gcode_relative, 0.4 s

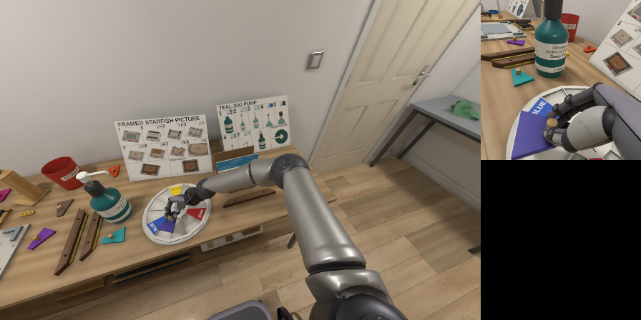R 490 138 96, -38 53 -76, 84 54 -5, 8, tips 12 28 105, 21 48 106, 5 49 105, -8 32 49. Base. Camera 129 -26 700, 67 -21 -71, -30 -95 0

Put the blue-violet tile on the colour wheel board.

G91 G1 X2.1 Y21.9 Z-25.2 A0.0 B0.0 C0.0 S0.0
